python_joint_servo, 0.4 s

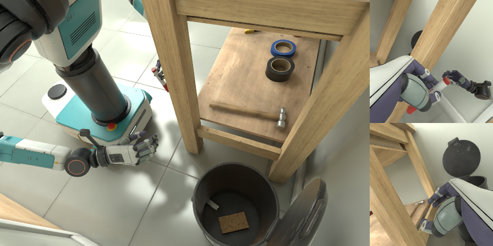R joints -25 34 -2 119 -23 27 103, 352 -148 415, 27 90 -35, 95 -18 27, 38, tips 15 21 122, 21 74 123, 4 74 123, -12 75 119, -27 74 107. L joints -22 38 -3 124 124 -45 -40, 285 87 448, -24 -93 -27, -94 29 -16, 11, tips 17 -31 121, 24 -57 122, 6 -57 122, -8 -28 65, -17 -31 57. Torso joints 20. Camera 674 -381 1018, -32 44 -84, 91 40 -13
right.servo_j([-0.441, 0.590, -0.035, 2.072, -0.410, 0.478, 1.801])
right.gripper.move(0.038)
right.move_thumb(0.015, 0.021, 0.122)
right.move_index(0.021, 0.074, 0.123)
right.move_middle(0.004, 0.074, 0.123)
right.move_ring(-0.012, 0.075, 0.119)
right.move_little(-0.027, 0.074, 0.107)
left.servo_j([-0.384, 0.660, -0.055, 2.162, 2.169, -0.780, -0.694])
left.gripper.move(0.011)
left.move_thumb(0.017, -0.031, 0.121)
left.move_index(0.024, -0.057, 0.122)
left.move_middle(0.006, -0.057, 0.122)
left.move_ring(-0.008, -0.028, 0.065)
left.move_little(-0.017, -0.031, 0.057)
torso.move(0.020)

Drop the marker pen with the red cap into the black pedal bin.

right.servo_j([-0.490, 0.592, -0.189, 2.039, -0.394, 0.626, 1.873])
right.gripper.move(0.037)
left.servo_j([-0.530, 0.471, -0.119, 2.210, 2.216, -0.711, -0.728])
left.gripper.move(0.000)
left.move_thumb(0.019, -0.047, 0.115)
left.move_index(0.023, -0.049, 0.120)
left.move_middle(0.006, -0.051, 0.119)
left.move_ring(-0.008, -0.028, 0.063)
left.move_little(-0.016, -0.031, 0.058)
torso.move(0.021)
